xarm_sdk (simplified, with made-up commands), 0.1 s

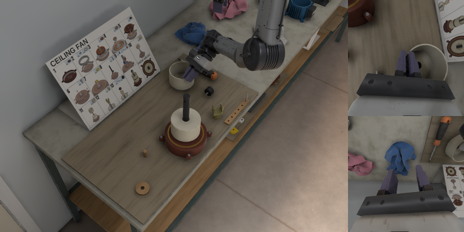R 60 -56 248, 0 0 -100, 67 74 0, 45. L 259 140 86, 70 24 -67, 33 -94 0, 7. Base. Camera 615 1105 1105, -19 -60 -78, -96 30 0
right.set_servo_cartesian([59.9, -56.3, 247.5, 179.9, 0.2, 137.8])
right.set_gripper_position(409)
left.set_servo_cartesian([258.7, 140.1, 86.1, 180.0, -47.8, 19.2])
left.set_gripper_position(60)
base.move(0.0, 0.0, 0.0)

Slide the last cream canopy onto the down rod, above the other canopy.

right.set_servo_cartesian([60.4, -55.9, 247.8, 179.8, 0.2, 137.7])
left.set_servo_cartesian([271.6, 161.6, 117.9, 180.6, -46.8, 15.3])
left.set_gripper_position(0)
base.move(0.1, 0.0, 0.0)
